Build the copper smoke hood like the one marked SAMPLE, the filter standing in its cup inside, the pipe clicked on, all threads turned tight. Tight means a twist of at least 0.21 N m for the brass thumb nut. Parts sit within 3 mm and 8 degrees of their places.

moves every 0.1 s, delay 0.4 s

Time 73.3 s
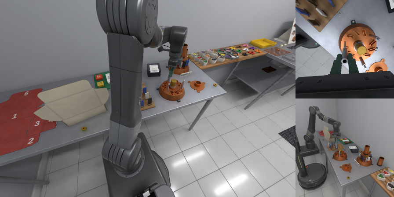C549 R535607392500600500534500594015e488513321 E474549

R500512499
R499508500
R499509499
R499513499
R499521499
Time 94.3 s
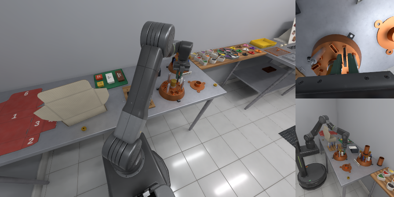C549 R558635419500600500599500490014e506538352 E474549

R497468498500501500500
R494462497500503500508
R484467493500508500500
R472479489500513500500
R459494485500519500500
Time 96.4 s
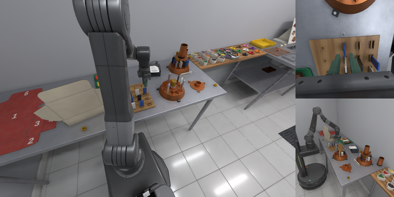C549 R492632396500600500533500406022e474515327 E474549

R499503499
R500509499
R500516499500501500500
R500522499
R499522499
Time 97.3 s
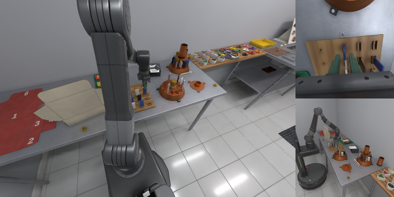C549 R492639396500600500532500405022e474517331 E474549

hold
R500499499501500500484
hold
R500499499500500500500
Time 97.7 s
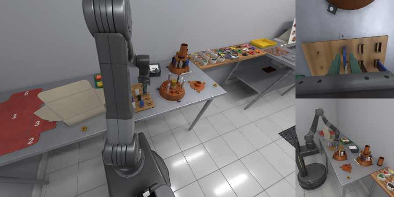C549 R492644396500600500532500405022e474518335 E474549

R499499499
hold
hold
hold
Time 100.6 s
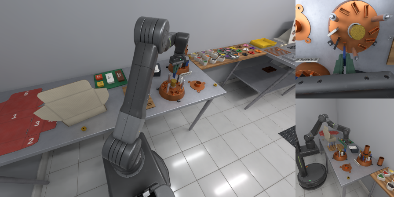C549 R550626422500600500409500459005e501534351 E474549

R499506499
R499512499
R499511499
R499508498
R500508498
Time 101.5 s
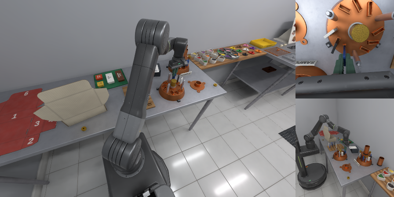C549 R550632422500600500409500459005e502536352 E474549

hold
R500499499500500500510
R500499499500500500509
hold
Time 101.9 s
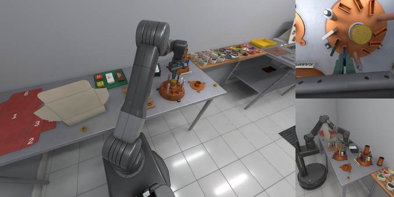C549 R550634422500600500409500459005e502537353 E474549

hold
hold
hold
hold
hold
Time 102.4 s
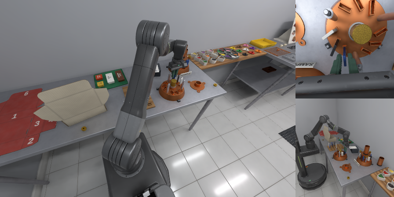C549 R550634422500600500409500459014e502537353 E474549

R499490499
R499480498
R497468497500499500500
R495461494500497500508
R486465486500490500500
R476477477500484500500
R466493468500478500500
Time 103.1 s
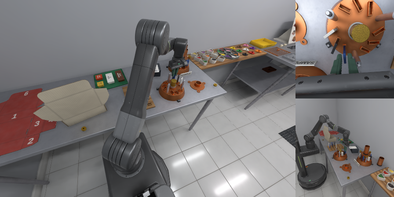C549 R550630422500600500409500459014e501536352 E474549

R460505462500473500500
R457511460500471500500
R457512459500471500500
R457512459500471500500
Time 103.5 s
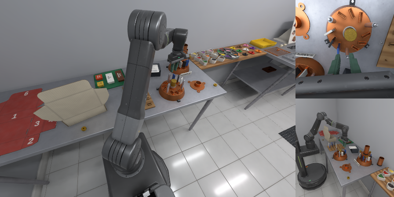C549 R542617415500600500418500443022e494524340 E474549

R457511459499471501500
R457511460499471501500
R457512460500471500500
R457511459500471500500
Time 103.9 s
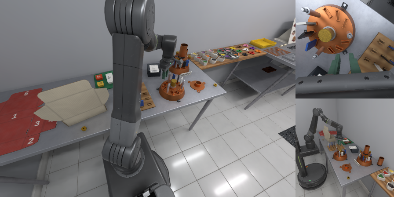C549 R526621401501600501445501416022e486517329 E474549

R458511460500472500500
R463510465500476501500
R469508472499480501500
R478505480499486500500
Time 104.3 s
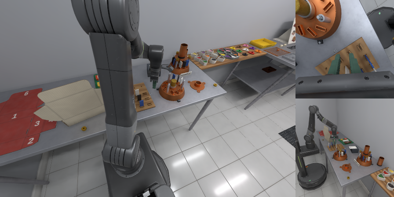C549 R507626383500600500487500401022e478511316 E474549

R486504487500491500500
R494502494500495501500
R498500498
hold
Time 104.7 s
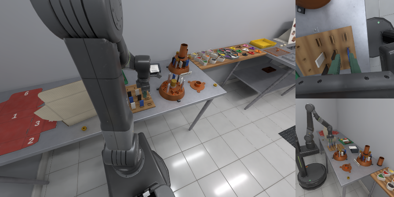C549 R490631368500600500527500404022e472507303 E474549

hold
hold
R500500500
R500501501
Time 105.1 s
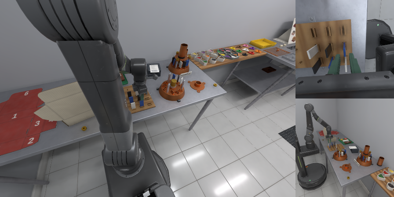C549 R487632365500600500533500406022e472507302 E474549

hold
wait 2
R500506500
R500513500500501500500
R500520499
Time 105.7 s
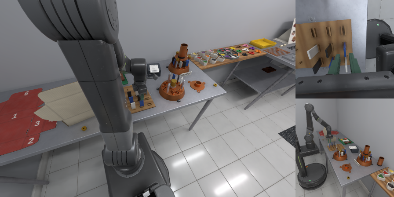C549 R487632365500600500533500406022e472507303 E474549

R500523499
R500520500
R500514500
hold
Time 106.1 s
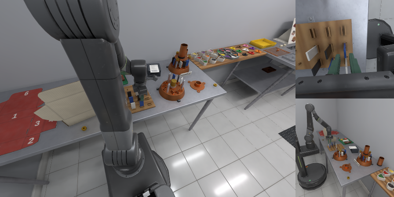C549 R487635366500600500533500405022e472508306 E474549

R499501499
hold
R500500500500500500484
hold
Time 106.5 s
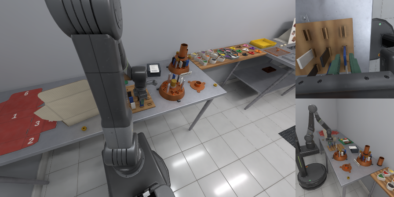C549 R487644365500600500532500405022e472510314 E474549

hold
hold
hold
hold
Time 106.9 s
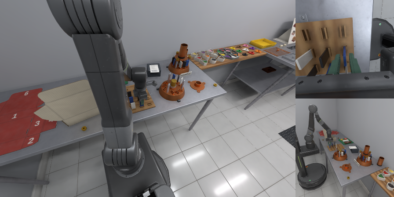C549 R487644365500600500532500405022e472510314 E474549

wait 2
R500491499
R501481499
R508473499500501499500
R517470499500503500500
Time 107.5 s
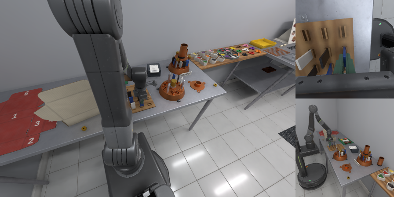C549 R487644366500600500532500405005e472510315 E474549

R533475498500505500500
R547483498500507500500
R555488500500508500500
R558490501500508499500
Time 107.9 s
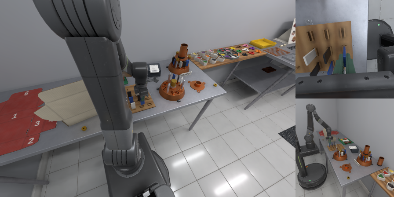C549 R490635365500600500531500405005e472508308 E474549

R558491506499508499500
R556490512499509499500
R554490521500509499500
R550490527500509499500
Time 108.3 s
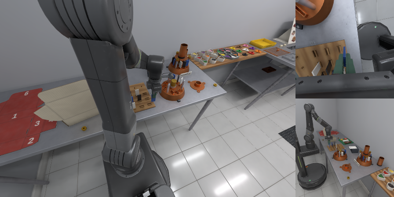C549 R514627365499600501519501402005e478508305 E474549

R546490533500509499500
R542490538500508499500
R539491539500508499500
R535494536501508500500
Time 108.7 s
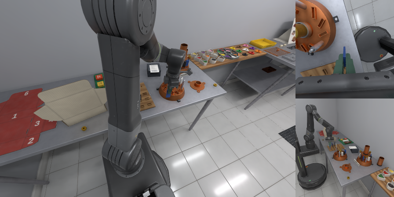C549 R535623372499600500508500400005e486510312 E474549

R526504528501506500500
R517515519
R508519509500501499500
R502516502
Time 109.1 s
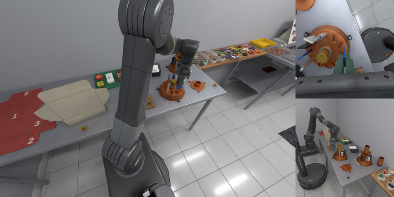C549 R553620388500600499495499400005e497517325 E474549

R499509499
hold
hold
hold
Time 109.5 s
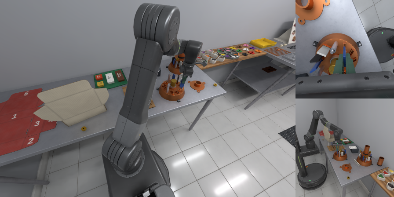C549 R560627395500600500490500400005e504524335 E474549

hold
hold
R499498499
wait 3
R500504499
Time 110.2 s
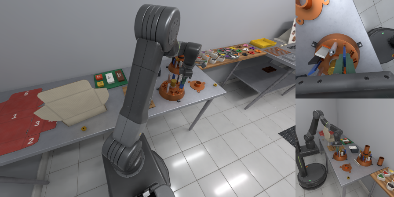C549 R560627395500600500490500400005e504524335 E474549

R500509499
R499510499
R499508499
R499506499
R499505499
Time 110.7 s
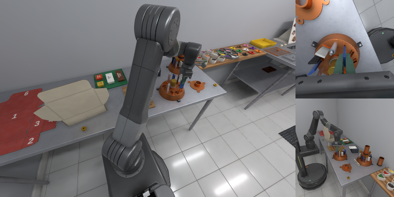C549 R560628395500600500490500400005e504525336 E474549

R499507499
R499508499
hold
R500500499
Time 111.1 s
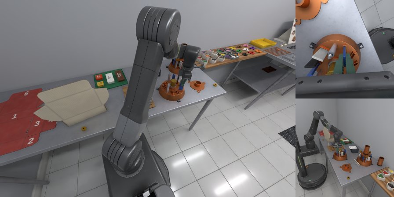C549 R560632395500600500490500400005e505526337 E474549

hold
hold
R499500499500500500510
R499500499500500500509
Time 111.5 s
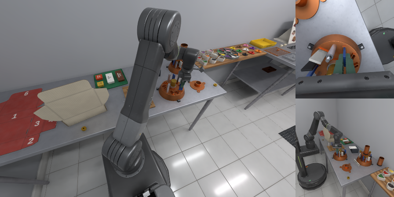C549 R560635395500600500490500400005e505527338 E474549

hold
hold
hold
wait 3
R500490500
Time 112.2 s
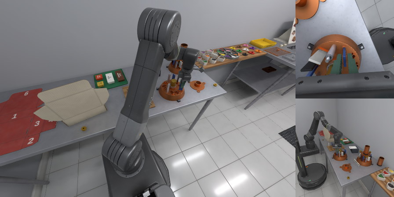C549 R560635395500600500490500400014e505527338 E474549

R499480500
R497469498
R494464497500499500508
R483470495500497500500
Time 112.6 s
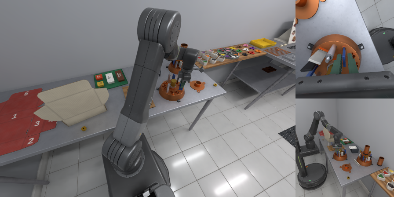C549 R560634395500600500490500400014e505526337 E474549

R469482493500495500500
R455493490500493500500
R446499487500492500500
R442501486500491500500
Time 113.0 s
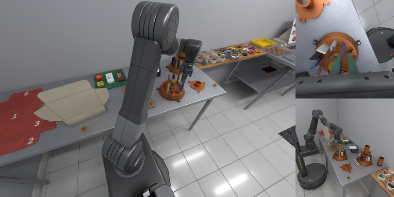C549 R556620394500600500492500400022e500521332 E474549

R442501486500491500500
R442502486500491500500
R442502486500490501500
R442501487500490501500
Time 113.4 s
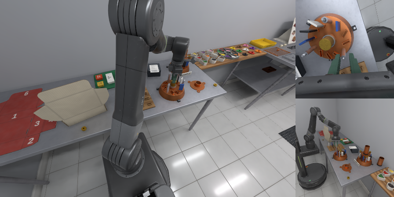C549 R534619389501600500504500400022e488514323 E474549

R442501487500491501500
R442503487500491501500
R445506487500491500500
R457516490500493500500
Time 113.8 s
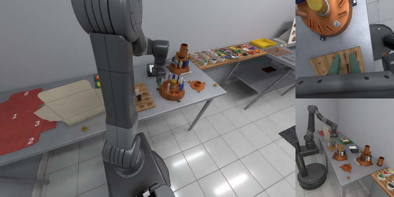C549 R512620384500600500517500401022e480511316 E474549

R471525493500496501500
R485525497500498501500
R495518499
R499509499
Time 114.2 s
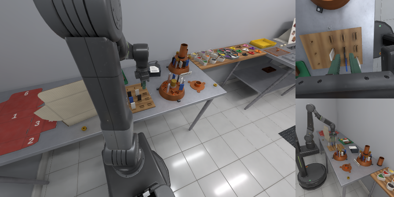C549 R487624379501600500531500405022e471508308 E474549

hold
R500500499
hold
hold
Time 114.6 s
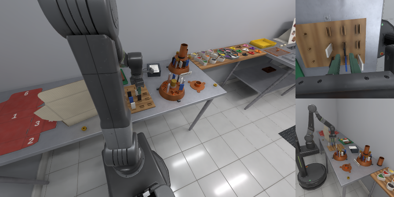C549 R483632378500600500533500406022e470509312 E474549

hold
hold
R500500500
hold
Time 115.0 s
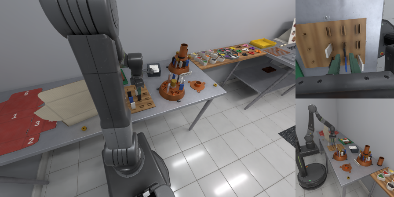C549 R483632378500600500533500406022e470509312 E474549

hold
hold
R499506499500502500500
R499513499500503500500
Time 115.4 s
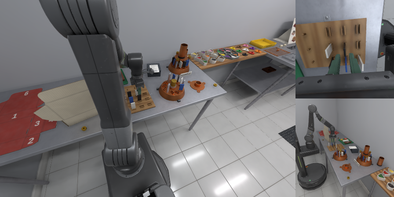C549 R483632378500600500533500406022e470509312 E474549

R500520499500503500500
R500523499500502500500
R500520499
R500514499
R500506499
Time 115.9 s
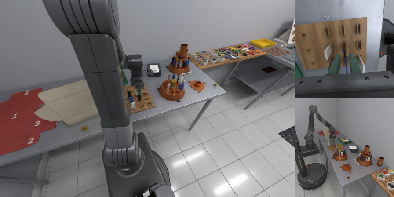C549 R483636378500600500530500405022e470511317 E474549

hold
hold
R499500499500500500484
hold
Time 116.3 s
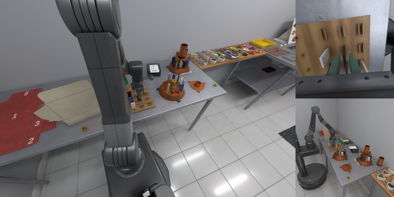C549 R483644378500600500529500404022e470512322 E474549

hold
hold
hold
hold
hold
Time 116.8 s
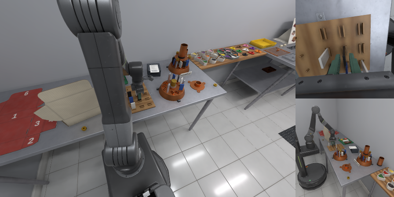C549 R482644378500600500529500404022e469513322 E474549

hold
R500490499
R502480499500501500500
R510471497500504500500
R521468493500507500500
R536474489500512500500
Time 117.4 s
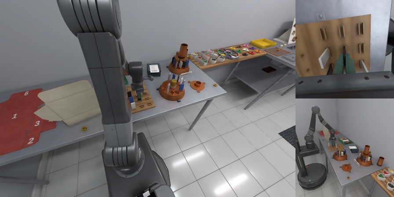C549 R482643378500600500529500404005e470512321 E474549

R550483485500517500500
R557488486500520500500
R559488490500521499500
R560488498500522499500
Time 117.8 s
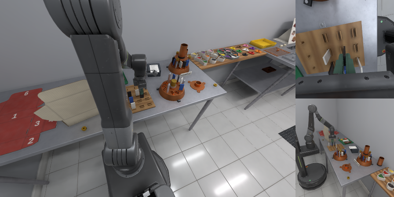C549 R492630376500600500518500402005e473509311 E474549

R560488507499522499500
R557489518499522499500
R554489527500522499500
R550489531500520499500
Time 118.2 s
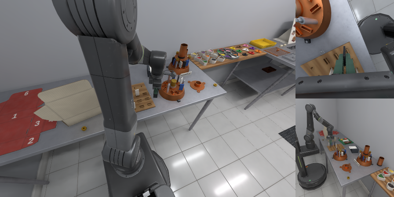C549 R514626371499600501491500400005e478508308 E474549

R545492531500518499500
R534503525500514499500
R524513517501510499500
R512518509501506499500
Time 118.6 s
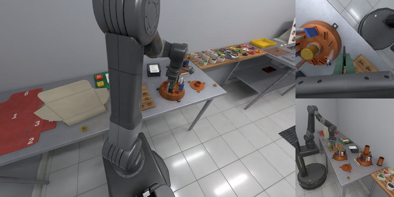C549 R538621380499600500459500409005e488512317 E474549

R503517503
R499510500500500500500
hold
hold
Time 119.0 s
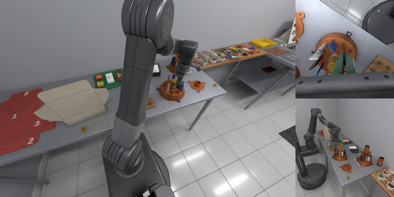C549 R552623389500600500442500418005e497519328 E474549

hold
hold
hold
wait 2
R499504499
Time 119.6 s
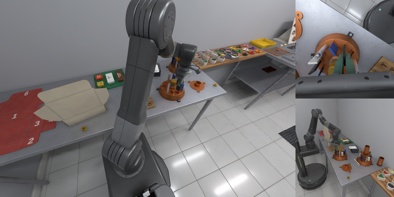C549 R552627390500600500441500419005e499520331 E474549

R499509499
R499510499
R499507499
R499506499
R499506499
R499507499
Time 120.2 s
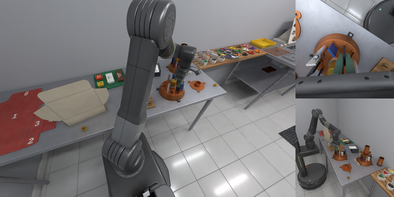C549 R552630390500600500442500419005e500521332 E474549

R499507499
R500504499
hold
hold
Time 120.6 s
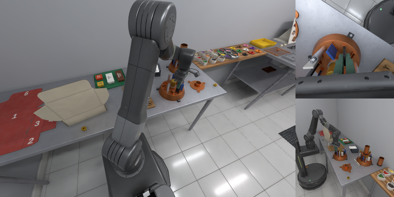C549 R552633390500600500442500419005e501522333 E474549

R499500500
hold
hold
R499500499500500500509
hold
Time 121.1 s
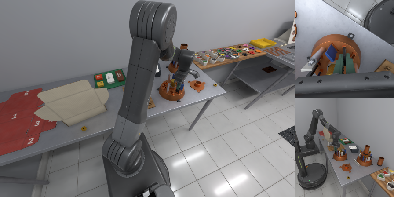C549 R552635390500600500442500419005e501523334 E474549

hold
hold
hold
hold
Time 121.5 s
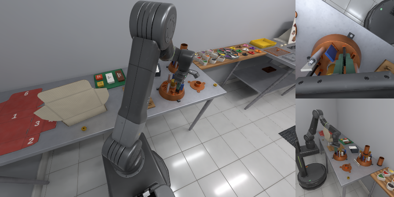C549 R552635390500600500441500419006e501523334 E474549

hold
hold
R500490499
R499480499
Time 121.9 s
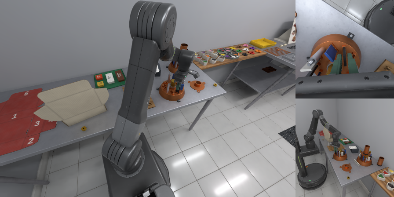C549 R552635390500600500441500419014e501523334 E474549

R495469499500498500500
R488463499500496500508
R475468500500491500500
R462480500500486500500
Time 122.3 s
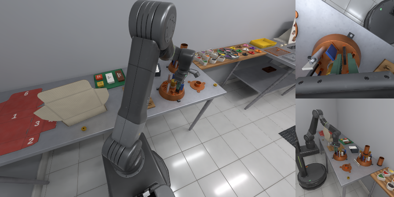C549 R552631390500600500441500419014e500521332 E474549

R451496500500482500500
R444507499500480500500
R442512500500479501500
R442513500500479501500
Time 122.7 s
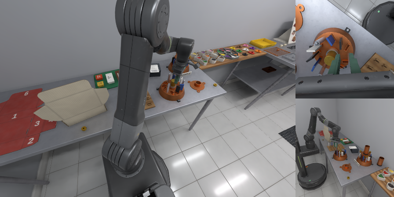C549 R544619390500600500450500413022e495517327 E474549

R442513499500479500500
R442513499500479500500
R442513499500479501500
R444513500500479501500
